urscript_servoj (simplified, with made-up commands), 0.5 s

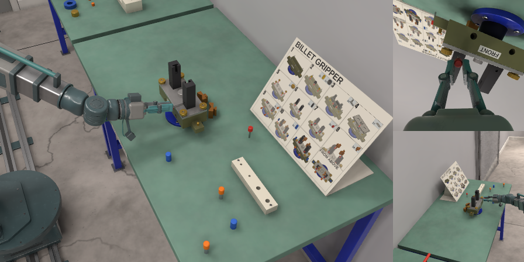R joints 47 74 50 50 89 -39 57, 635 -420 117, 97 -12 -23, 2 92 -38, 15. Torso joints 678. Base. Camera 273 -1321 1027, 32 61 -73, 89 -46 0
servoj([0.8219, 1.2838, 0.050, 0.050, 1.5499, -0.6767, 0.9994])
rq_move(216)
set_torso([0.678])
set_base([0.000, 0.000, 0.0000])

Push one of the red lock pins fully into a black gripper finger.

servoj([0.8131, 1.2888, 0.051, 0.051, 1.5303, -0.6682, 1.0215])
rq_move(234)
